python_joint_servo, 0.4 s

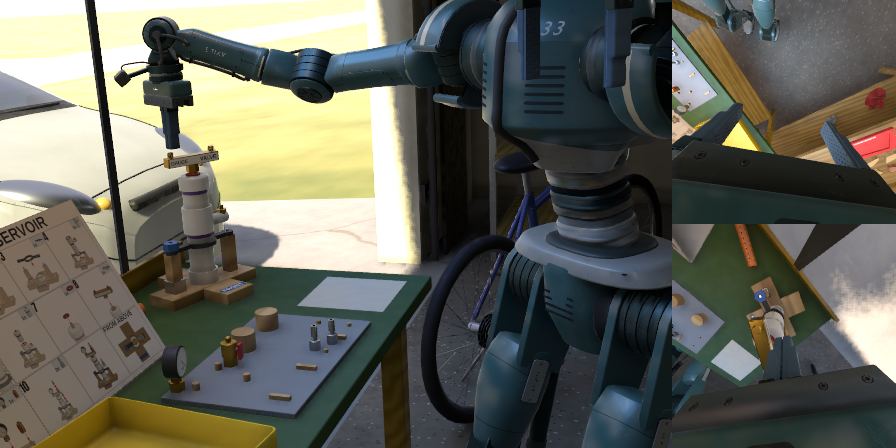R joints 66 65 -28 47 -127 110 -41, 427 -662 304, 1 -1 -100, 20 -98 1, 0. L joints 144 68 -103 119 -53 112 -124, 300 292 482, 0 0 -100, 0 100 0, 110. Torso joints 465. Base. Camera 932 961 579, -45 -85 -26, -88 48 -6
right.servo_j([1.151, 1.127, -0.482, 0.826, -2.216, 1.920, -0.722])
right.gripper.move(0.000)
left.servo_j([2.511, 1.187, -1.800, 2.072, -0.933, 1.956, -2.167])
left.gripper.move(0.110)
torso.move(0.465)
base.move(0.000, 0.000, 0.000)

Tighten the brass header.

right.servo_j([0.962, 1.283, -0.478, 1.125, -1.962, 1.931, -0.525])
right.gripper.move(0.037)
left.servo_j([2.510, 1.184, -1.801, 2.069, -0.934, 1.956, -2.169])
